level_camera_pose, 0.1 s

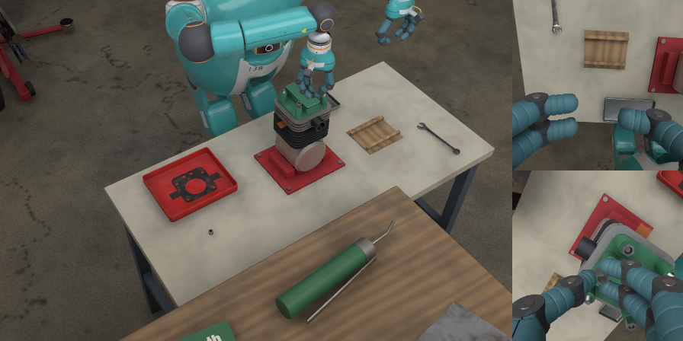R 149 1041 1198, -1 100 0, -93 -1 36, 1, tips 0 -9 145, 12 10 146, -12 8 146. L 389 1023 1400, 0 100 -1, -84 0 -55, 32, tips 0 25 129, 12 -24 130, -12 -24 130. Base. Camera 1374, 0 75 66, 100 1 0
R537760549499600500407499536001t500500500i500500500m500500500 L597756600500600499416500445032t500500500i500500500m500500500 B500500500

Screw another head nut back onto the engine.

R544761558500600500402499518000t500507497i500495498m500493497 Li500499500
